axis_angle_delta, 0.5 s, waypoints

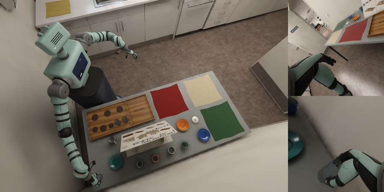R 350 -757 910, 0 1 -100, 70 -72 0, 43, tips 13 10 105, 17 65 105, 4 65 105. L 397 286 1053, 0 0 -100, -100 0 0, 81, tips 13 10 103, 18 -89 104, 3 -89 105. Base. Camera 681 -514 2066, -8 39 -92, 98 17 -2

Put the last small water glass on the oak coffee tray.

right position: -1.6 5.1 5.2; rotation: 0.01 0.03 1.00 1.9; gripper: 2.8; thumb: 0.1 1.5 -0.2; index: 0.0 -0.9 -0.1; middle: 0.0 -0.6 -0.1
left position: 0.0 0.0 0.0; rotation: -0.53 -0.85 0.00 0.1
base: 0.0 0.0 0.0
